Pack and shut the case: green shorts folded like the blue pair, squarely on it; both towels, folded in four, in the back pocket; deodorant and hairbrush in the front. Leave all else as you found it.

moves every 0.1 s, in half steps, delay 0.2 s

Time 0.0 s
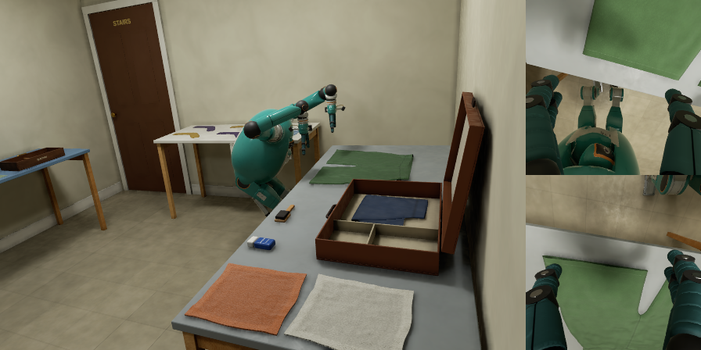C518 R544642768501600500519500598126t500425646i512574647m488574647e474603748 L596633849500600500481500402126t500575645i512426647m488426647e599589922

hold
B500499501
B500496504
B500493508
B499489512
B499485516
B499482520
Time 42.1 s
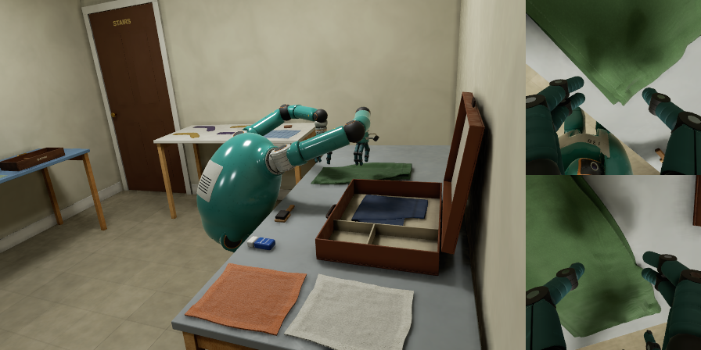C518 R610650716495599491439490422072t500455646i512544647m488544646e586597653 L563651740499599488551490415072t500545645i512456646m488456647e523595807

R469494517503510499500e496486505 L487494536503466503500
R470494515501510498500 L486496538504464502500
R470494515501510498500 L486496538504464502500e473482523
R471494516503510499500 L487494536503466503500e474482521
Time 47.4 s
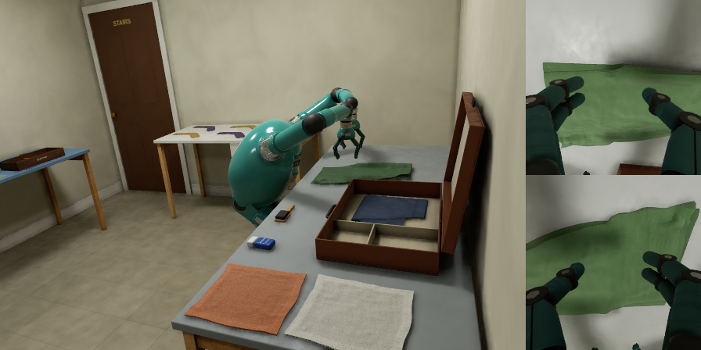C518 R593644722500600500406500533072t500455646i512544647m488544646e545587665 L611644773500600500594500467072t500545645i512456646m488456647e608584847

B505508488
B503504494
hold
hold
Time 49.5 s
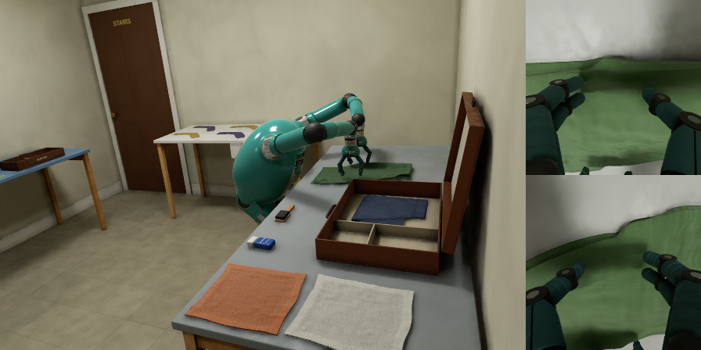C518 R597666717500600500408500540072t500455646i512544647m488544646e546597664 L617666764500600500592500461072t500545645i512456646m488456647e621593836

R500518500e503506499 L500518500
R500512500e501504498 L500512500
R500510500e502502501 L500510500
R500510500 L499510502
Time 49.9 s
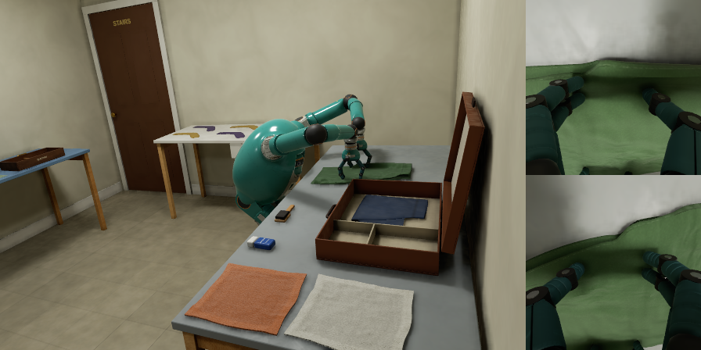C518 R597671717500600500408500540072t500455646i512544647m488544646e547599664 L617671764500600500592500461072t500545645i512456646m488456647e622595836

hold
hold
L500504500
R500502500
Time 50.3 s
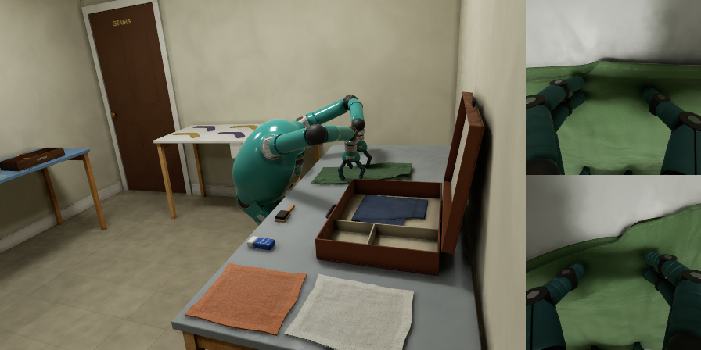C518 R597673717500600500408500540072t500455646i512544647m488544646e547599664 L617672764500600500592500461072t500546645i512456646m488456647e622595836

Rt500504500i500496500m500496500 Lt500496500i500504500m500504500
R500504500t500505500i500495500m500495500 Lt500495500i500505500m500505500
R500506500i500495500m500495500 L500506500t500495500i500505500
Rt500505500i500495500m500495500 Lt500495500i500505500m500505500
Rt500505500i500495500m500495500 Lt500495500i500505500m500505500
R501504498500500500500t500505500i500495500m500495500 Lt500495500i500505500m500505500
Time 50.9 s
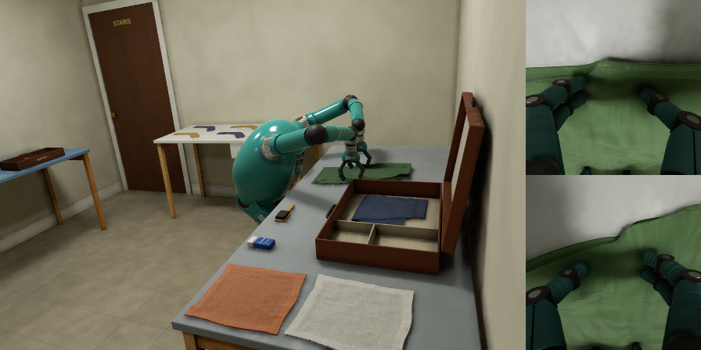C518 R597673718500600500408500540066t500458646i512541646m488541646e547599664 L617672764500600500592500461066t500542645i512460646m488459646e622595836

Rt500505500i500495500m500495500 Lt500495500i500505500m500505500
Rt500505500i500495500m500495500 Lt500495500i500505500m500505500
Rt500505499i500495500m500495500 Lt500495500i500505500m500505500
Rt500505499i500495500m500495500 Lt500495500i500505500m500505500
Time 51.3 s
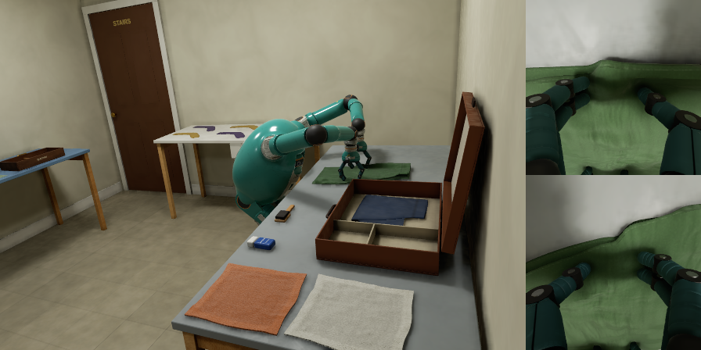C518 R597673718500600500408500540057t500463646i512537646m488537646e547600664 L617672764500600500592500461059t500539645i512464646m488463646e622595836

Rt500505500i500495500m500495500 Lt500495500i500505500m500505500
Rt500504500i500495500 Lt500495500i500505500
Rt500504500i500495500m500495500 Lt500495500i500505500m500505500
Rt500505500i500495500 Lt500495500i500505500
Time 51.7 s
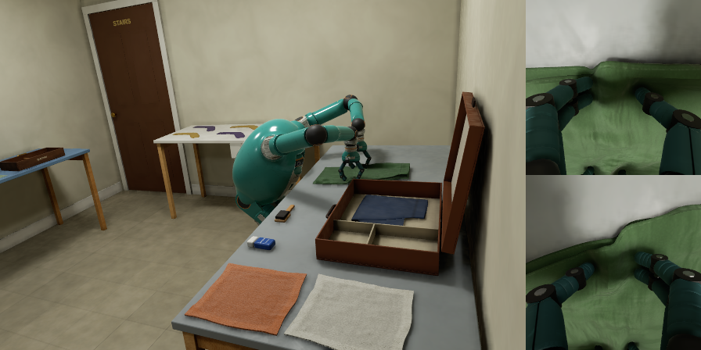C518 R597673718500600500408500540048t500468645i512533646m488534646e547600664 L617672764501600500592499461051t500536646i512468646m488467646e622595836

Ri500495500m500495500 Lt500495499i500505500m500504500
Rt500505500i500495500 Lt500494499i500505500m500504500
Rt500505500i500495500m500496500 Lt500495500i500505500m500504500
Rt500505500i500495500m500496500 Lt500495500i500505500m500504500
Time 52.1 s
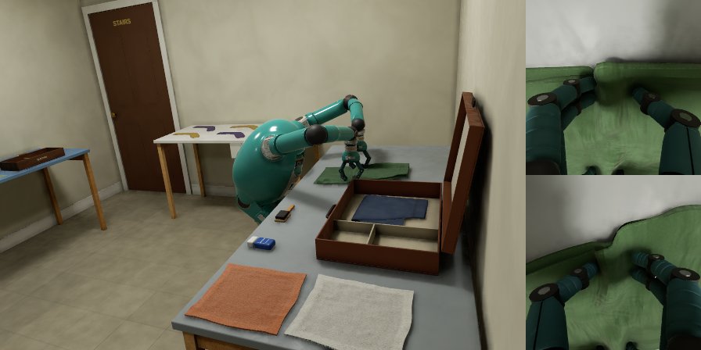C518 R597673718500600500408500540041t500472645i512529646m488530646e547600664 L617672764501600500592499461044t500532645i512472646m488470646e622595836

Rt500505500i500495500m500496500 Lt500495500i500505500m500504500
Rt500505500i500495500m500496500 Lt500495500i500505500m500504500
Rt500505500i500495500m500496500 Lt500495500i500505500m500504500
Rt500505500i500495500m500496500 Lt500495500i500505500m500504501
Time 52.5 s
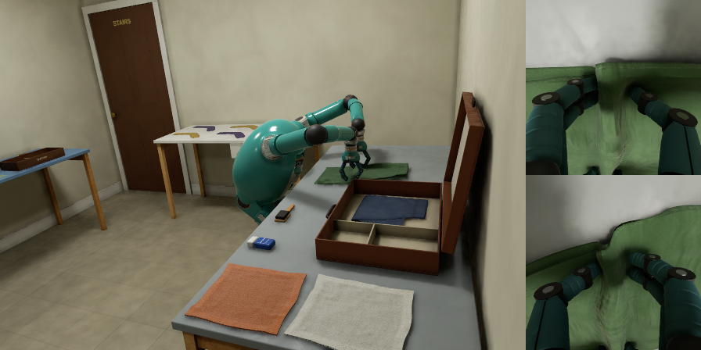C518 R597673718500600500408500540032t500477646i512525647m488526646e547600664 L617672764501600500592499461037t500528646i512476647m488474646e622595836

Rt500506500i500495500m500496501 Lt500494500i500505500m500504501
Rt500506500i500495500m500496501 Lt500494500i500506500m500505500
Rt500506500i500495500m500496500 Lt500494500i500506500m500506500
Rt500506500i500495500m500495500 Lt500493500i500506500m500506500
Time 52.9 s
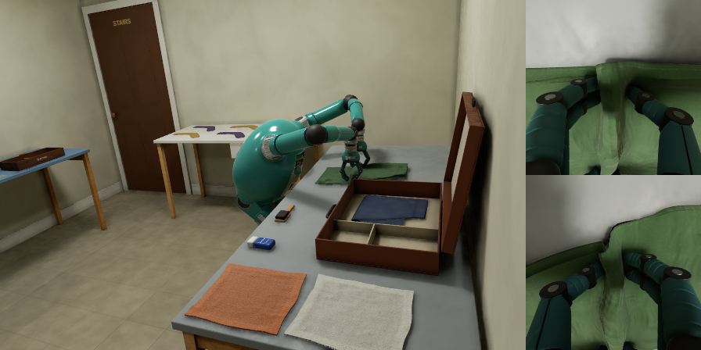C518 R597673718500600500408500540023t500482646i512521647m488522647e547600664 L617672764501600500592499461030t500525646i512479647m488477647e622595836

Rt500506500i500494500m500495500 Lt500493499i500506500m500505500
Rt500506499i500494500m500495500 Lt500493499i500506500m500506500
Rt500507499i500494500m500495500 Lt500498499i500507499
Rt500505499i500494499m500494499 Li500507499m500506499
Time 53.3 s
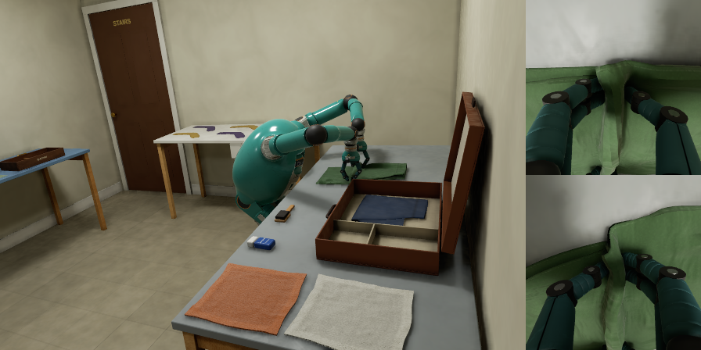C518 R597673718500600500408500540013t500487646i512516647m488518647e547599664 L617672763501600500592499461020t500520646i512484647m488482647e622595836

Rt500501499i500493499m500494499 Li500507499m500506499
Rt500501499i500493499m500494500 Li500502499m500506499
Ri500493499m500494500
Ri500498499m500494499 L502508501t500498500m500506500
Ri500499499m500493499
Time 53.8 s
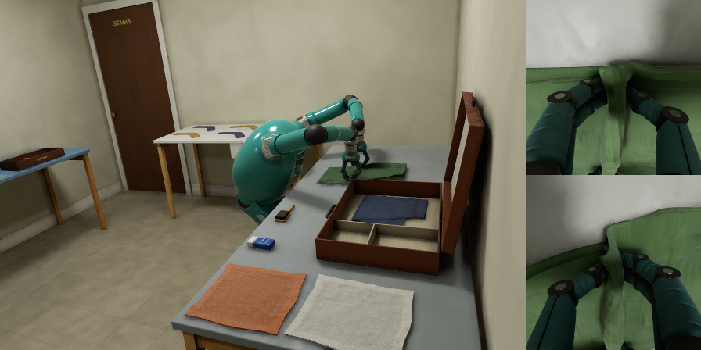C518 R597673718500600500408500540009t500487646i512512647m488514647e547599664 L617672764501600500592499461016t500521646i512488647m488487647e622595836

Rt500508497i500493498m500494498 Lt500498499m500502499
Rt500521490i500483493m500484493 Lt500485494i500511496m500511495
Rt500531481i500474487m500476487 Lt500473487i500521491m500520490
Rt500534477i500473485m500473485 Lt500466481i500526486m500526486
Rt500533478m500474486 Li500523488
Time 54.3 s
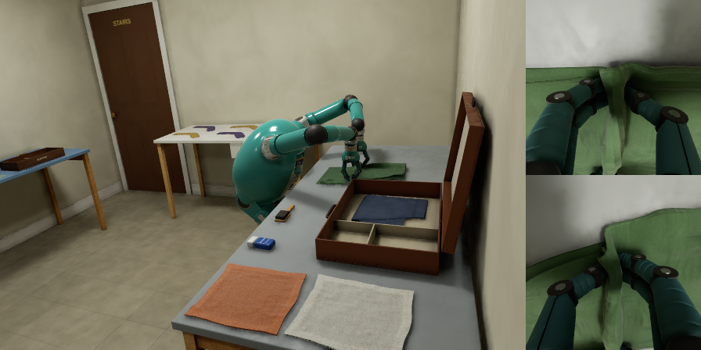C518 R597673717500600500408500540005t500489646i512510647m488511647e547599664 L617672764501600500592499461007t500516644i512491646m488492646e622595836

R500506500 Lt500472483
R500504500t500532479 L501504503
R500494500 L501494503
R501480498 L502480501t500472484
R501472498 L502472501
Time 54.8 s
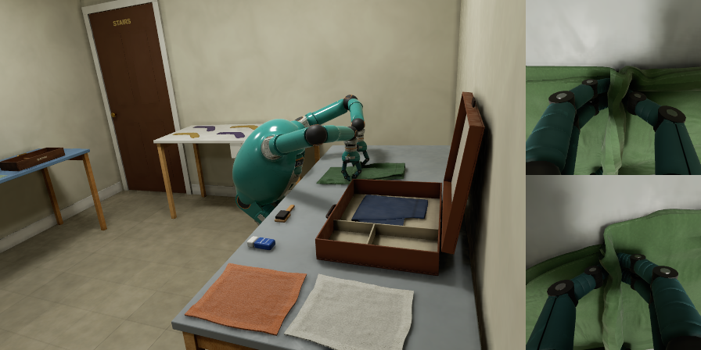C518 R597673718500600500408500540003t500490645i512509646m488511646e547599664 L617672764501600500592499461003t500514643i512492645m488494645e622595836

R500468500 L500468500
R500468500 L500466500
R500466500 L500466500
R501462498499500497500 L503462499499500497500
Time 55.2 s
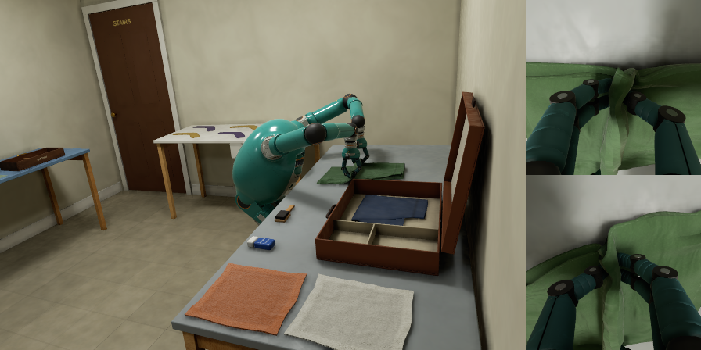C518 R597668717500600500408500540003t500490645i512509646m488510646e546597664 L617667764500600500592500461003t500513643i512494645m488494645e621593836

R503454497497500497500 L505454498498500495500
R505448498498500495500 L505448498498500495500
R505448498498500495500 L504448500498500495500e487474505
R503450497496500494500 L503448499498500495500e487474505
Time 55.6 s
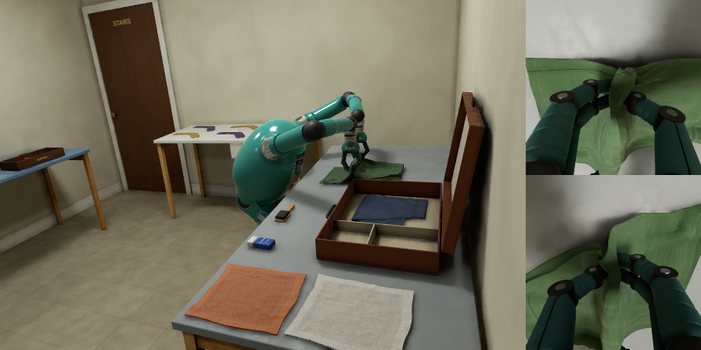C518 R597659717502600499408502540003t500490645i512509646m488510646e545594664 L617658763502600499592498461003t500514643i512494645m488494645e620590838

R503450497496500494500 L503448497499500493500e487476505
R505448498498500495500e489474506 L505448498498500495500e488478503
R504450500498500495500 L505452498498500495500
R503468499498500495500 L503468499
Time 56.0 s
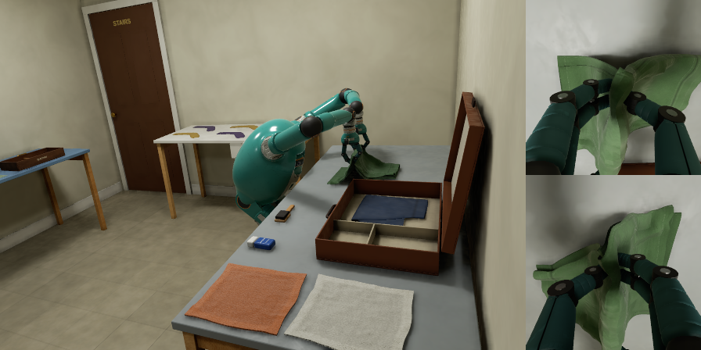C518 R598648717506600497408507539003t500490645i512509646m488510646e543589665 L618647763507600497592493461003t500514643i512494645m488494645e617585839

L502490501499500497500
R500498500
L500500500
hold
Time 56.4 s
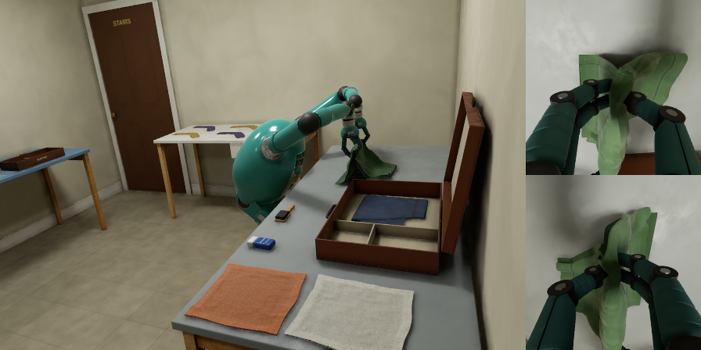C518 R599641716509599496409510539003t500490645i512509646m488510646e541586666 L619640763509600496591490461003t500514643i512494645m488494645e616582840

hold
hold
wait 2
R503496499 L503496499
R510480496498500495500 L510478496498500495500
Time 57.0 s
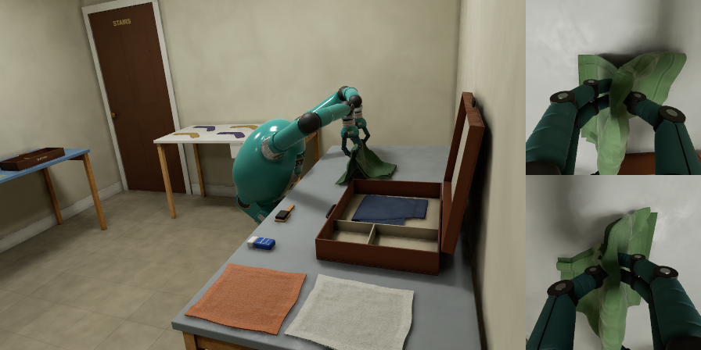C518 R599641717509599496409510539003t500490645i512509646m488510646e541586666 L619640763509599496591490461003t500514643i512494645m488494645e616582840

R519460491496500490500 L519458491496500490500
R522448490495500487500 L524448490495500487500
R524448490494502489500 L524450490495500487500e499498497
R525450491494500489500 L524450489495500487500
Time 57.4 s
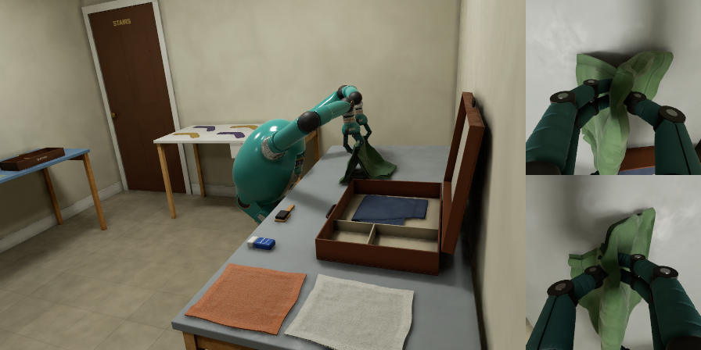C518 R602635715514599494409515539003t500490645i512509646m488510646e541585666 L622634761514599494591485461003t500514643i512494644m488494645e615581839

R526450489495500487500 L526450489494500489500
R524448489495500487500 L524448490495500487500
R524448490495500487500 L524450490495500487500
R524450490495500487500e495478513 L524450489495500487500
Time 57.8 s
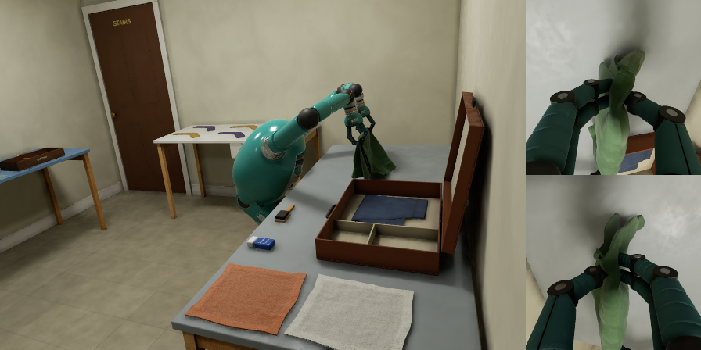C518 R607624713523597490411525538003t500490645i512509646m488510646e540581668 L627623759523597490589475462003t500514643i512494644m488494645e614579839

R524452490495500487500 L524452489495500487500
R529458488495500487500 L527458487497500488500
R534466486494500489500 L534466486497500488500
R537470485496500490500 L537470483494500489500e506508485
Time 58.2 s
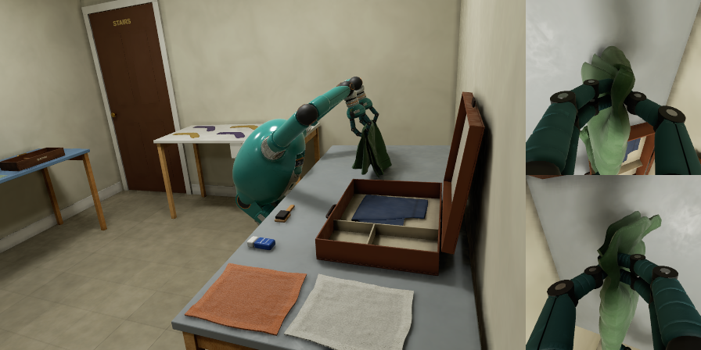C518 R613613711532594487414534537003t500489645i512509646m488510646e540577671 L633613757532594486586465463003t500514644i512494644m488494645e612576837

R537470485496500490500 L537470483494500489500e507510483
R536470487495500487500 L537470485496500490500
R534470486495500487500 L534468486495500487500
R534470486494500489500 L533470483495500487500
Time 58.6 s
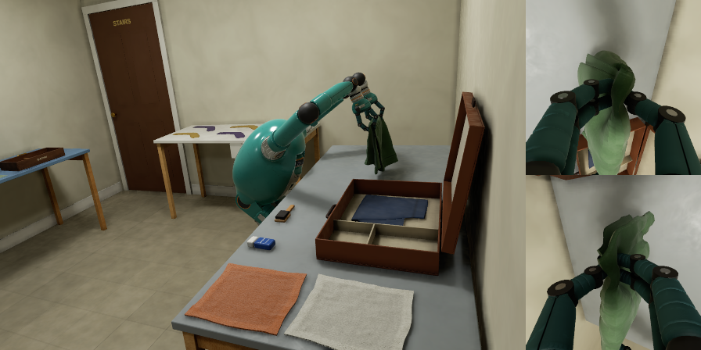C518 R621606707539591484417542536003t500489645i512509646m488510646e541576673 L641606753539591483583458464003t500514644i512494644m488494644e613577834

R537470485496500490500 L535470484497500488500
R537470485497500488500 L537470485496500490500t500471483
R537470485495500487500e516506509 L535470484494500489500
R536470487494500489500i500475487e520506510 L535470484495500487500
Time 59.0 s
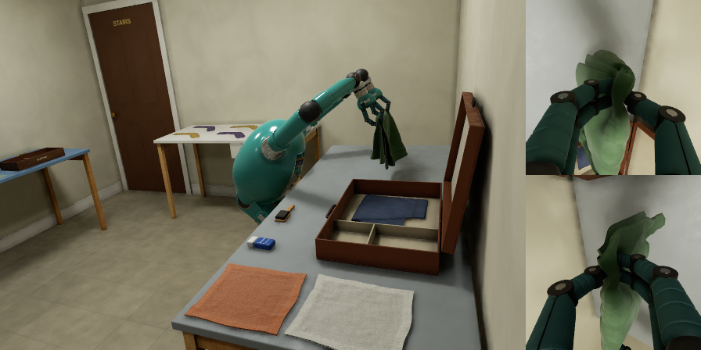C518 R629600704546587481420550534003t500489645i512509646m488510645e544575676 L649599750546587481579450465003t500514644i512494644m488494644e612576831

R537470485496500490500 L537470485495500487500
R537470485497500488500 L535470484494500489500
R535470484495500487500 L537470485496500490500
R534470486495500487500 L535470484496500490500
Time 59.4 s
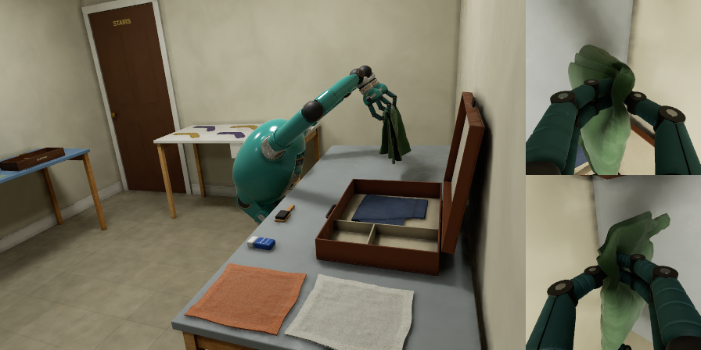C518 R637593700553582478425557532003t500489645i512509646m488509645e547576679 L657593747553582477575442467003t500514644i512494644m488494644e611574827

R533472488496500490500 L532472485494500489500
R521482491 L521482491497500492500m500521489
R507492499499500497500
R500498500499500497500
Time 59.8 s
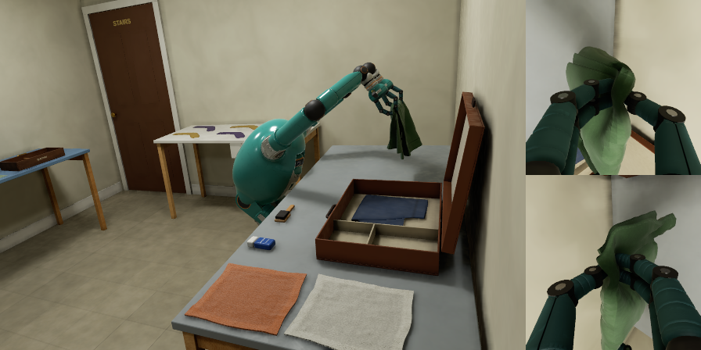C518 R644587697558577475429564530003t500489645i512509646m488509645e549575682 L664587743559577474571436470003t500514644i512494644m488494644e610574823

hold
hold
hold
hold
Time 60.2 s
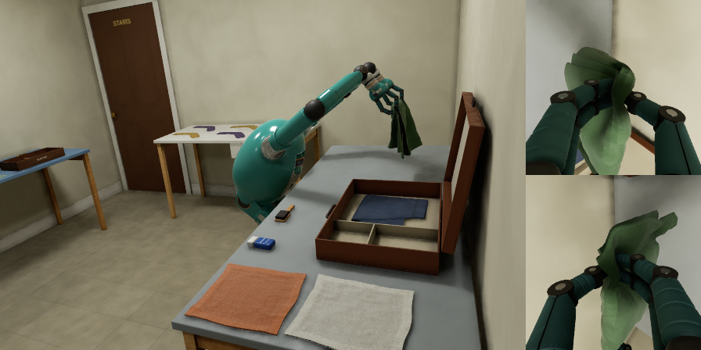C518 R644587697559577475430564530003t500489645i512509646m488509645e550575682 L665587743559577475570436469003t500514644i512494644m488494644e610574822

hold
hold
hold
hold
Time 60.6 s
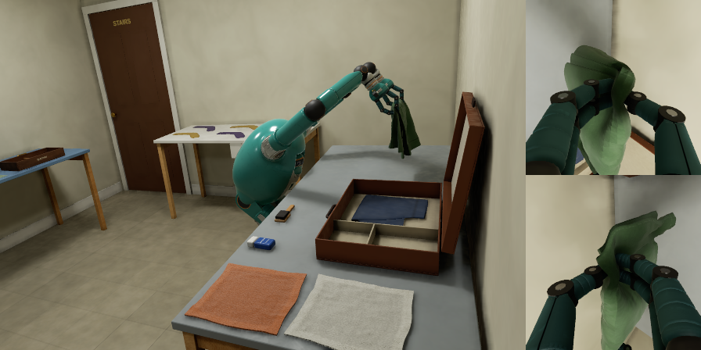C518 R644587697559577475430564530003t500489645i512509646m488509645e550575682 L665587743559577475570436469003t500514644i512494644m488494644e610574822

hold
hold
hold
hold
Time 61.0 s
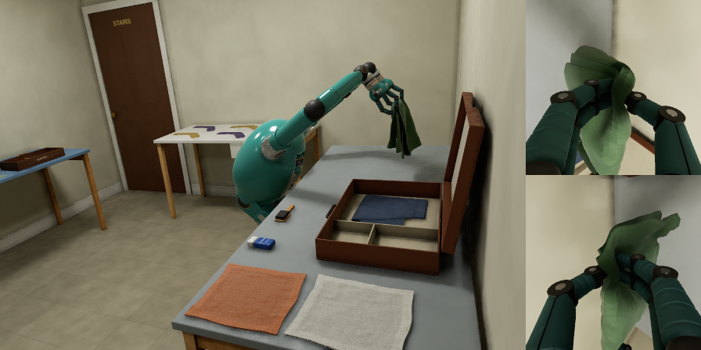C518 R644587697559577475430564530003t500489645i512509646m488509645e550575682 L665587743559577475570436469003t500514644i512494644m488494644e610574822

hold
hold
hold
hold
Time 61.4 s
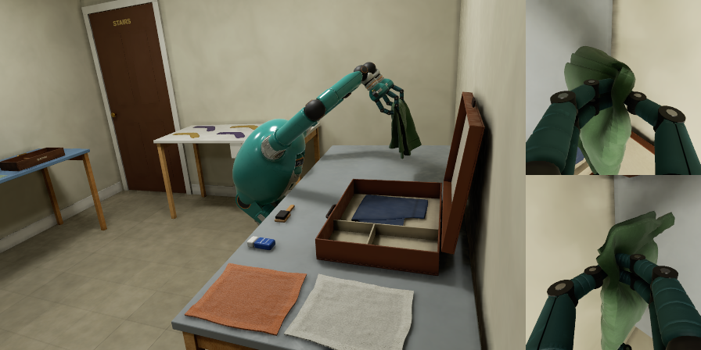C518 R644587697559577475430564530003t500489645i512509646m488509645e550575682 L665587743559577475570436469003t500514644i512494644m488494644e610574822

hold
hold
hold
hold
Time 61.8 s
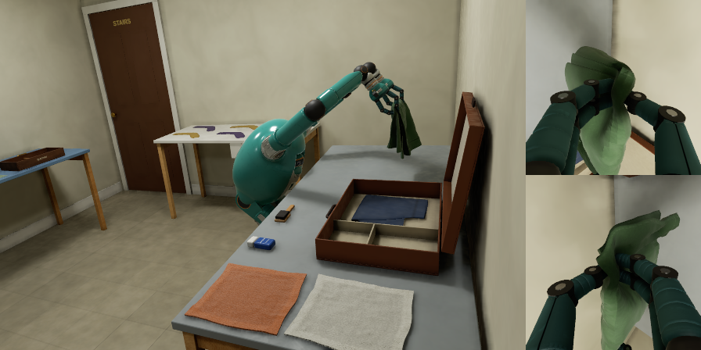C518 R644587697559577475430564530003t500489645i512509646m488509645e550575682 L665587743559577475570436469003t500514644i512494644m488494644e610574822

hold
hold
hold
hold
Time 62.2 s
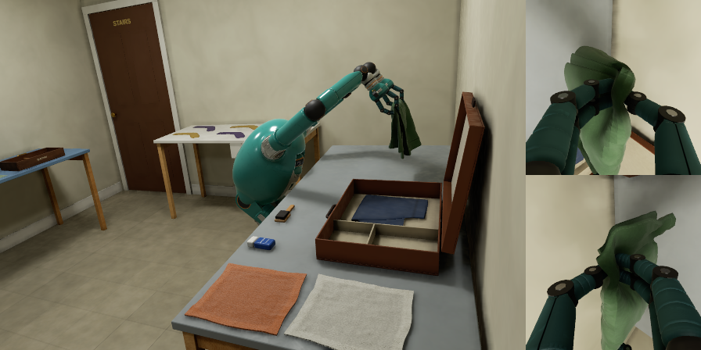C518 R644587697559577475430564530003t500489645i512509646m488509645e550575682 L665587743559577475570436469003t500514644i512494644m488494644e610574822

hold
hold
hold
hold
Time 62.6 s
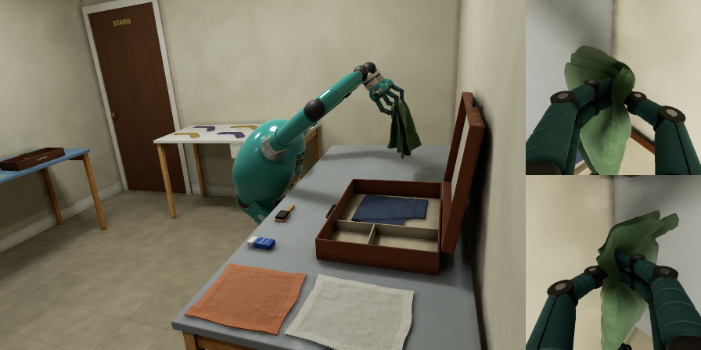C518 R644587697559577475430564530003t500489645i512509646m488509645e550575682 L665587743559577475570436469003t500514644i512494644m488494644e610574822

hold
hold
hold
hold
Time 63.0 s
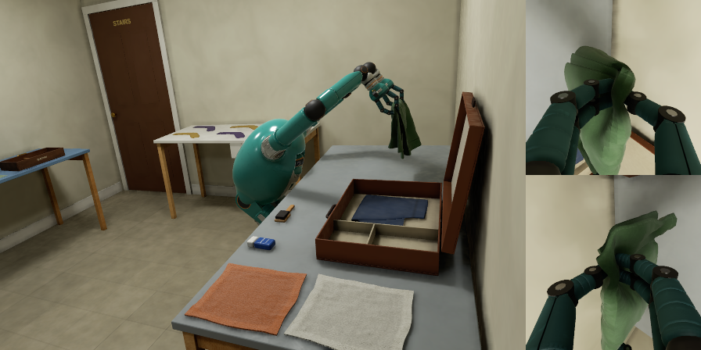C518 R644587697559577475430564530003t500489645i512509646m488509645e550575682 L665587743559577475570436469003t500514644i512494644m488494644e610574822

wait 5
B500499500
B500497500
B500494500
B500490500
B500487500
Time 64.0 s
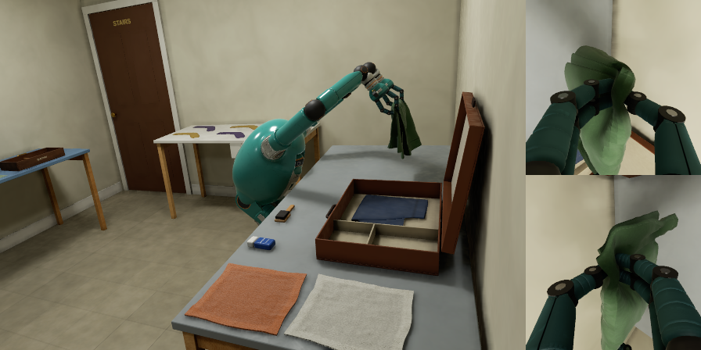C518 R644587696559577475430564530003t500489645i512509646m488509645e550575682 L664587743559577474570436469003t500514644i512494644m488494644e610574822

B500485500
B500482500
B500480500
B500477500
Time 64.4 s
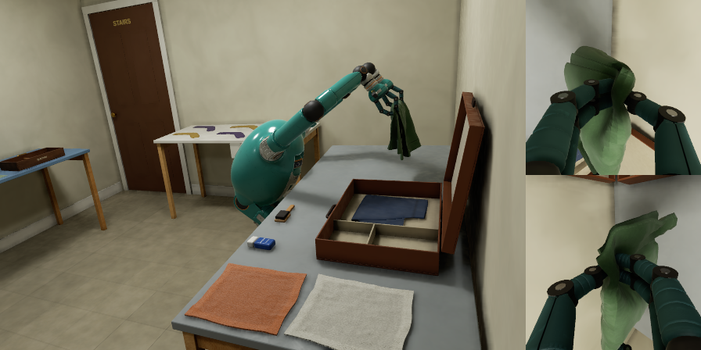C518 R642587691559577475430564530003t500489645i512509646m488509645e548575677 L662587737559577474570436469003t500514644i512494644m488494644e608574817

B500475500
B500472500
B500470499
B500469499
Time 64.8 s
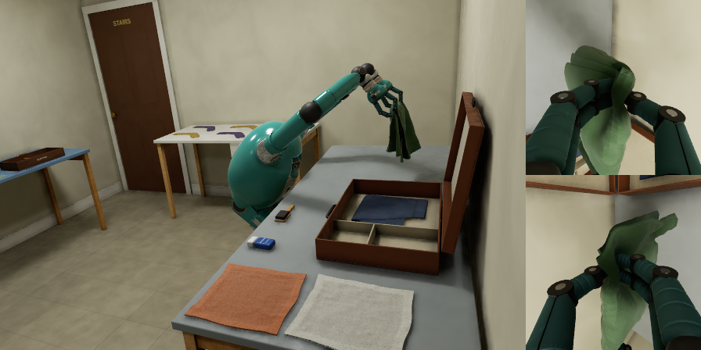C518 R638587682559577475430564530003t500489645i512509646m488509645e544575668 L658587728559577475570436469003t500514644i512494644m488494644e604574808

B500467500
B500465500
B500464500
B500463500
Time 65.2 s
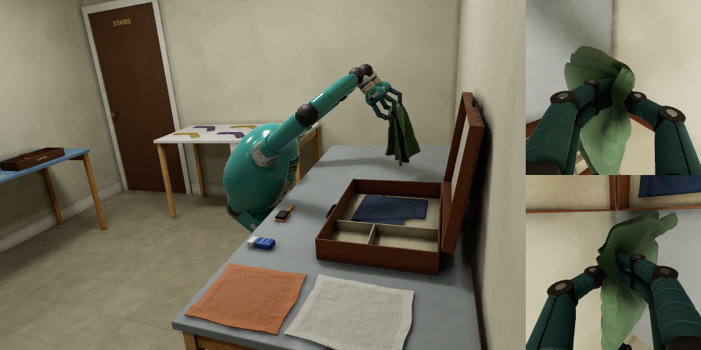C518 R632587668559577475430564530003t500489645i512509646m488509645e538575655 L652587715559577474570436469003t500514644i512494644m488494644e599574795

B500462500
B500461500
B500460500
B500460499
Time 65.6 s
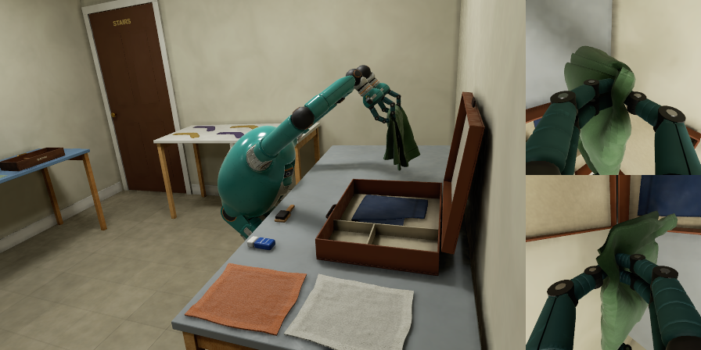C518 R626587653559577475430564530003t500489645i512509646m488509645e532575641 L646587700559577474570436469003t500514644i512494644m488494644e593574781

B500460499
B500461500
B500461500
B500462500
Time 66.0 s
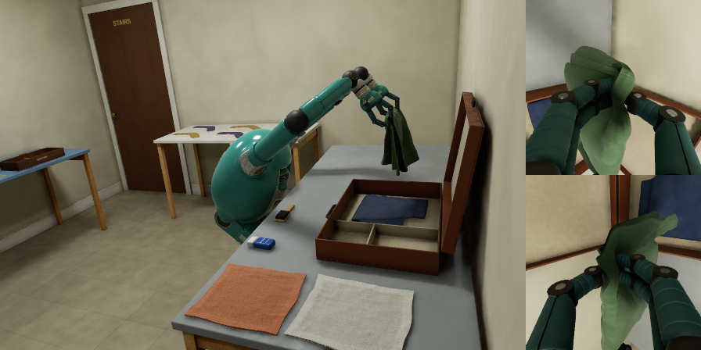C518 R619587637559577474430564530003t500489645i512509646m488509645e525575624 L639587683559577474570436469003t500514644i512494644m488494644e586574764

B500463500
B500464500
B500465499
B500466499
